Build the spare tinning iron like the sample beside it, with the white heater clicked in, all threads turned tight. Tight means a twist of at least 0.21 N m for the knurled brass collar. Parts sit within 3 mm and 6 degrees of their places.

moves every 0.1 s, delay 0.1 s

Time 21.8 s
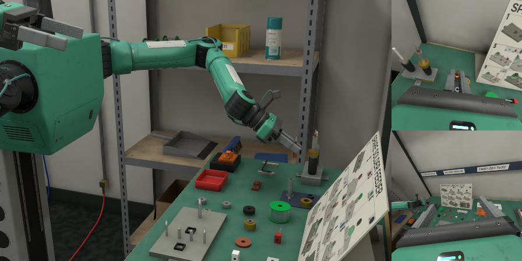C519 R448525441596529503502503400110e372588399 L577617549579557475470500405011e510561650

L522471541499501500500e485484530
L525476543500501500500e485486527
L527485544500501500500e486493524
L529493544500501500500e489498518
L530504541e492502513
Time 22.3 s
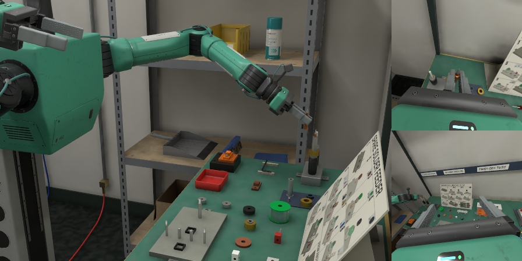C519 R448525442596529503502503400110e372588399 L590603570578557473468500405011e503554665

L528514536500501500500e496506507
L519519525
L510517514
L503510505
L500503502
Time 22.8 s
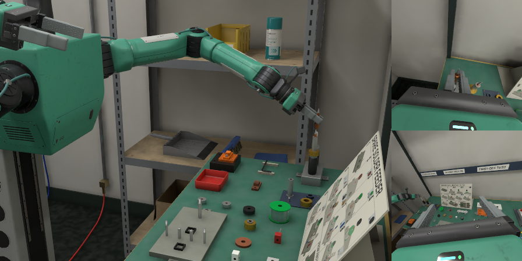C519 R448525442596529503502502400110e372588399 L602609585578557472466500406011e500556670

hold
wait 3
L499499500
L499499499
hold
hold
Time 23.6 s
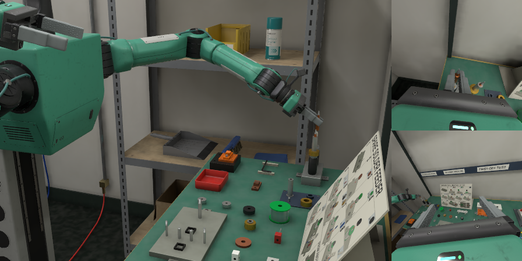C519 R448525442596529503502503400110e372588399 L602611586578557473467500406011e500557670

hold
L501501501501500504500
L502502500503500508500
L502503499503500508500
L500504500502500506500
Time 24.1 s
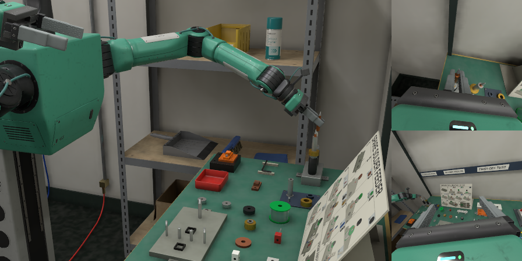C519 R448525442596529503502502400110e372588399 L603612586573563474466500406011e501555668

L498502501
L496500502500500499500
L496501502499500496500
L498501502497500493500e497506506
L498501502497500493500
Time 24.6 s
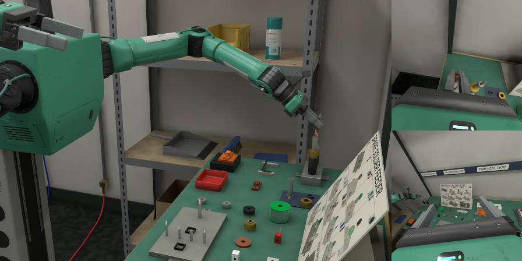C519 R448525441596529503502503400110e372588399 L603613586574563474467500406011e502555667

L498501501498500494500
hold
hold
hold
hold
L499504501
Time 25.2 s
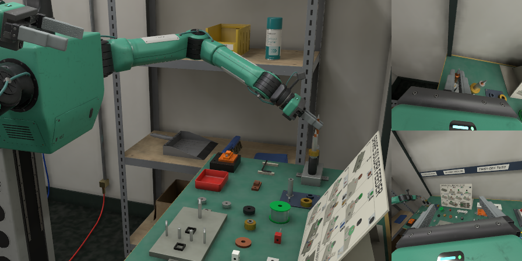C519 R448525442596529503502502400110e372588399 L602614586578557472467500406011e501558669

L499510501
L499514501
L499514501
L499511501
L499507501
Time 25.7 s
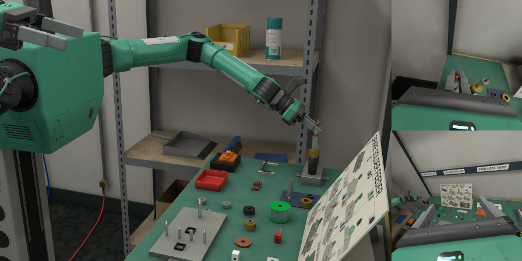C519 R448525441596529503502503400110e372588399 L602619586578557472467500406011e501561669

L499503501
hold
hold
L499499501500500500519
hold
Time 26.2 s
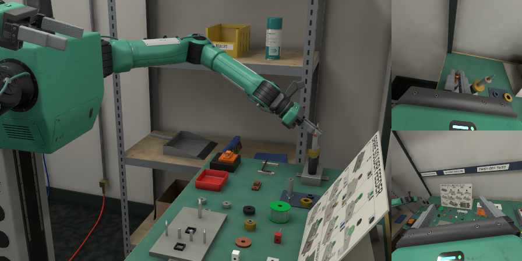C519 R448525442596529503502503400110e372588399 L602621586578557472467500406011e501562669

hold
L499499500
L498498500
L489496503
L479493505500500500518e491496512
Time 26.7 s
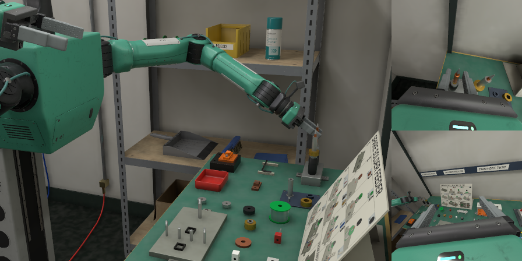C519 R448525442596529503502503400110e373588399 L602621586578557473467500406030e501562669

L470495499e491499513
L465499489500499500500e495502507
L464507475500498500500e504506496
L467512465500498500500e510510485
L469516460500498500500e515513477
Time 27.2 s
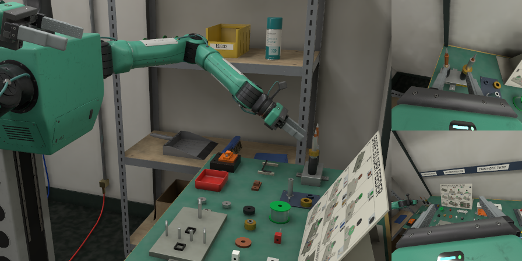C519 R448525442596529503502502400110e372588399 L585621580578557474468500405048e498562673

L471516459500497500500e517515472
L472516459500497500500e518513468
L473518459500498500500e518514464
L476519459500498499500e517516462
L479520461500498499500e514520464
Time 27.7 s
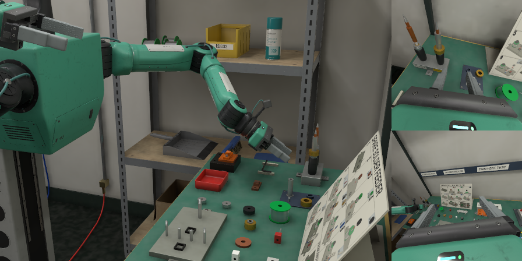C519 R448525441596529503502503400110e372588399 L571631558579557478473500404048e506569659

L487517471e510516470
L495513481e506511480
L499507492e503505489
L499504497
hold
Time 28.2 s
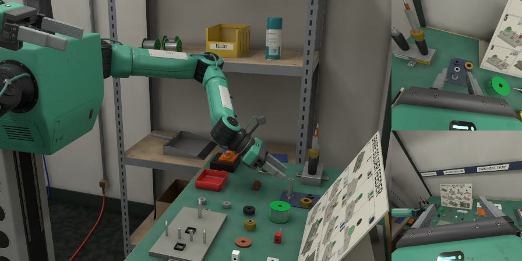C519 R448525441596529503502503400110e372588399 L566638546580557479474500403048e511576646

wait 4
L500499502
hold
hold
hold
L505506500499500500484
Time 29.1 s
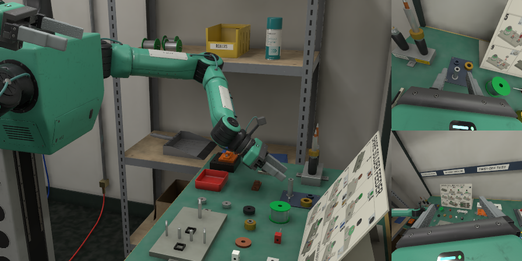C519 R448525441596529503502503400110e372588399 L566638547580557479474500403048e511576645

L510512498
L512515497
L512513497
L510512498500500500500
L508509499
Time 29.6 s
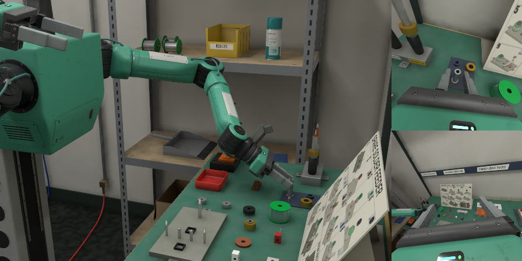C519 R448525441596529503502503400110e372588399 L572645545580557479474500403032e511580643

L504505500
L500501501500500500500
hold
L499499501500500500469
L500499501
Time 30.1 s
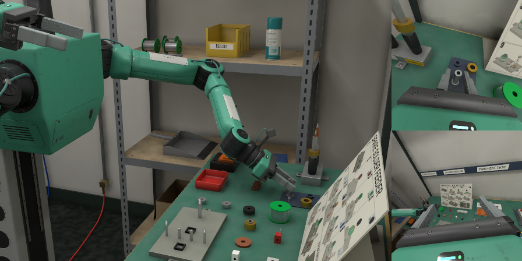C519 R448525441596529503502503400110e372588399 L573647545580557479475500403032e511581641

hold
hold
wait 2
L499486504e501489504
L499472509e500482511
L501461518e497476521
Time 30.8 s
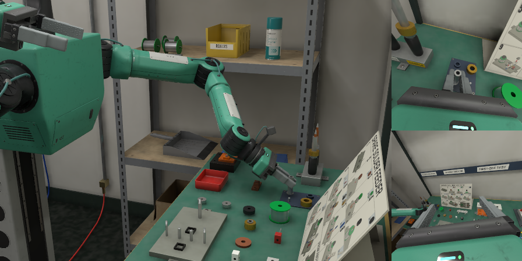C519 R448525441596529503502503400110e372588399 L574644545580556479474500403014e512580642

L504459527500501500500e493476529
L508458533500502500500e490474533
L511460535500502501500e488474533
L514463534500502501500e487478530
L517464534500502500500e487481527
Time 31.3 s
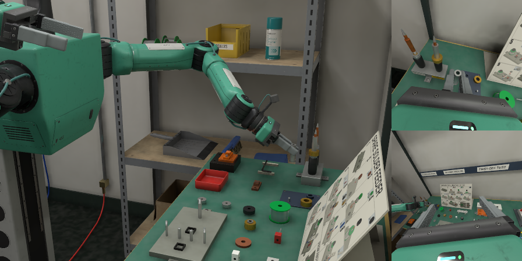C519 R448525442596529503502503400110e372588399 L577625558579557477472500404014e508567657

Re502501500 L521466534500502500500e486481524
L524468534500502500500e487482521
L527469534500502500500e488485518
L529471532500502500500e492486511
L531476529e495488506
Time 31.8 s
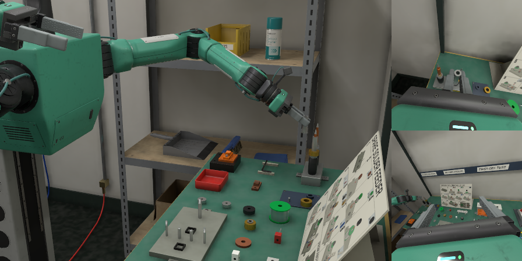C519 R448524441596529503502503400110e372588399 L590606577578557474468500405014e501557669

L530482526500501499500e498493502
L521492517e501497498
L511501508
L504503503500500500500
hold
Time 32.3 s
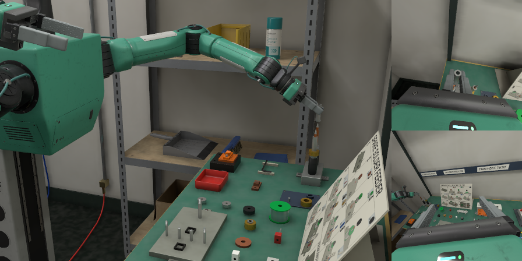C519 R448525442596529503502503400110e372588399 L602601586578557472466500406014e499554671

L499500501
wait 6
L499499500
hold
L498499500
hold
hold
L499504500500500501500
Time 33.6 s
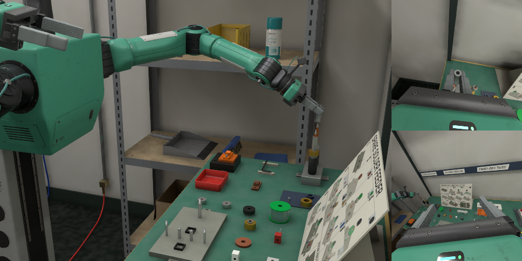C519 R448525442596529503502503400110e372588399 L602602586577557472466500406014e499554671

L500509499500500502500
L501513499501500504500
L501514500502500505500
L501512500502500505500
L500509500502500505500
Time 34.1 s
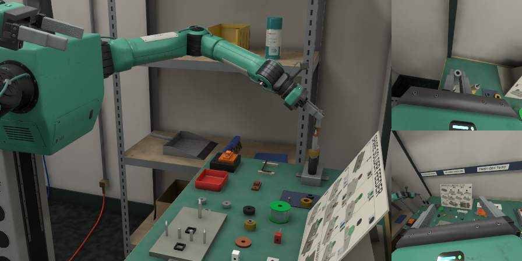C519 R448525442596529503502503400110e372588399 L603607586574561473466500406014e501555669

L500506500
L499504501
L498502501
hold
L498502501
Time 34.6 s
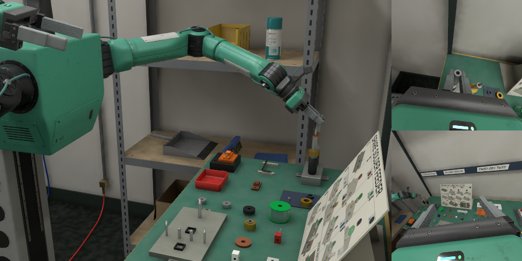C519 R448525441596529503502503400110e372588399 L603610585572565474466500406014e502555667

L497502502
L497502502500500500500
L496502502499500499500
L497500501499500497500
L498500501498500495500
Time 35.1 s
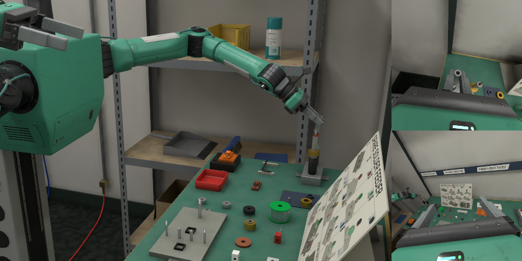C519 R448525441596529503502503400110e372588399 L602611586572564474466500406014e501556668

L498501501498500495500
L498502501498500495500
hold
hold
hold
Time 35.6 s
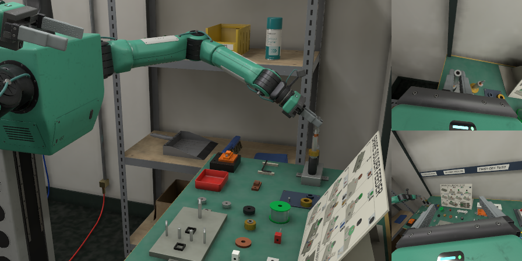C519 R448525442596529503502503400110e372588399 L602612586577557472466500406014e500559670

hold
L499504500e502499497
L499511500
L499516500
L499518501
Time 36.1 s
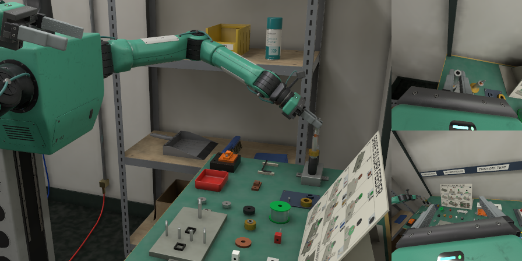C519 R448525442596529503502502400110e373588399 L602614586577557472466500406014e500559670

L499516500
L499513500
L499509500
L499507500
hold
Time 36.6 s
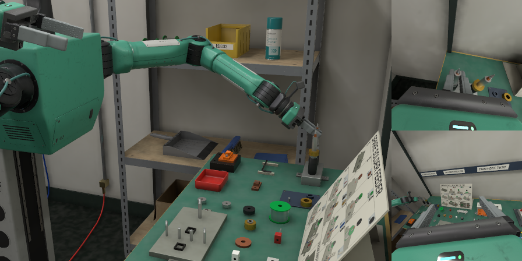C519 R448525442596529503502503400110e373588399 L602622586577557472467500406014e501564669

hold
L499500501500500500519
hold
hold
hold
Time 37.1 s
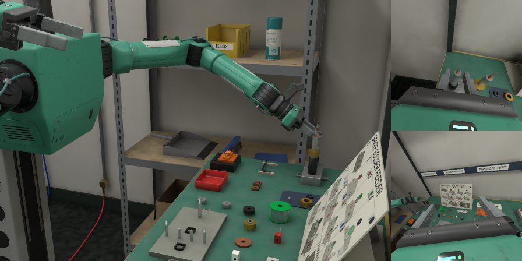C519 R448525442596529503502503400110e373588399 L602623586577557472467500406033e501565669

L497498501
L490495503e497496505
L480493505499499501515e493494511
L471495499495495506500
L466500489490490512500
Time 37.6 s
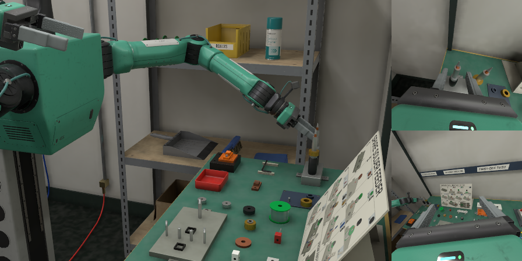C519 R448525442596529503502503400110e373588399 L596621587577558473468498405048e499563672

L468505474485483519500
L472511463481476525500e518501473
L479513459481471528500e524502461
L484513460482469528500e524503457
L487513461484467526500
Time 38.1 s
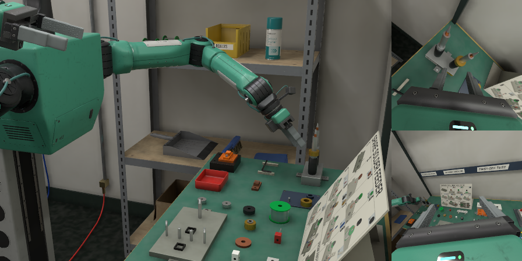C519 R448525441596529503502502400110e373588399 L583625573561576479507468406048e504564664

L490511463487465525500
L492511462489463525500
L494512462492463523500
L497513461495462522500
L499514460497461521500
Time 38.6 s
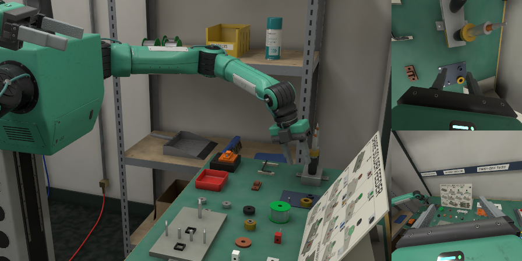C519 R448525441596529503502503400110e372588399 L578632552530595489575469441048e514568638

L502516459499463519500
L504517461501467516500
L504517473502477510500
L503514486502488504500
L502509497501496501500
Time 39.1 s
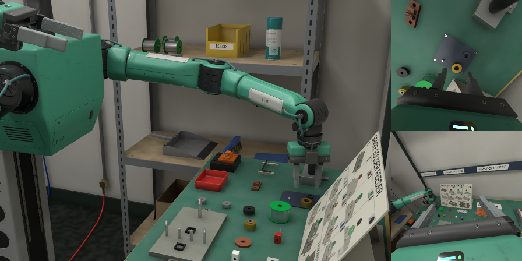C519 R448525441596529503502503400110e372588399 L579643531500600500600500498048e515574601

L501504500500499500500
L500501501
hold
hold
hold
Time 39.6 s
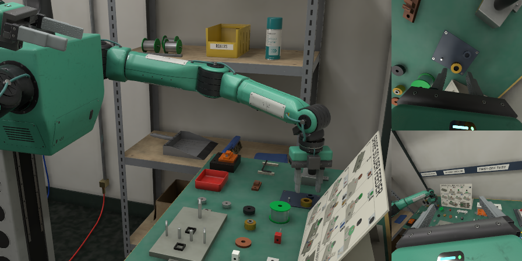C519 R448525441596529503502503400110e372588399 L580645530500600500600500500048e514576596

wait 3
L499498502
hold
L499499502
hold
hold
L499505501500494500494
